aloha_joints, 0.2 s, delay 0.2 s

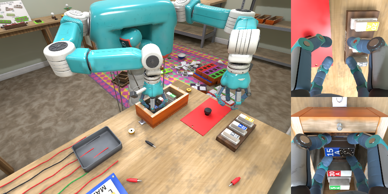R joints 82 28 -71 89 -97 89 99, 456 -44 51, 0 1 -100, -92 39 1, 39, tips 0 -26 123, 25 0 123, 0 26 124, -26 0 123. L joints 81 41 -64 72 -101 92 113, 588 204 97, 10 4 -99, 38 92 8, 36, tips 0 25 123, 25 0 123, 0 -25 123, -25 0 123. Torso joints 376. Base. Camera 914 -197 481, -76 20 -62, 30 95 -6
[1.420, 0.710, -1.121, 1.253, -1.762, 1.602, 1.980, 0.29, 0.000, 0.025, 0.123, 0.025, 0.000, 0.123, 0.000, -0.025, 0.123, -0.025, 0.000, 0.123, 1.437, 0.493, -1.246, 1.557, -1.684, 1.555, 1.730, 0.31, 0.000, -0.026, 0.123, 0.025, 0.000, 0.123, 0.000, 0.026, 0.124, -0.026, 0.000, 0.123, 0.376, 0.000, 0.000, 0.000]

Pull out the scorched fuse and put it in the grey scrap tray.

[1.445, 0.682, -1.140, 1.058, -1.808, 1.539, 1.824, 0.30, 0.000, 0.026, 0.123, 0.025, 0.000, 0.123, 0.000, -0.026, 0.123, -0.025, 0.000, 0.122, 1.438, 0.494, -1.245, 1.557, -1.683, 1.556, 1.737, 0.31, 0.000, -0.025, 0.122, 0.026, 0.000, 0.123, 0.000, 0.026, 0.124, -0.025, 0.000, 0.123, 0.376, 0.000, 0.000, 0.000]
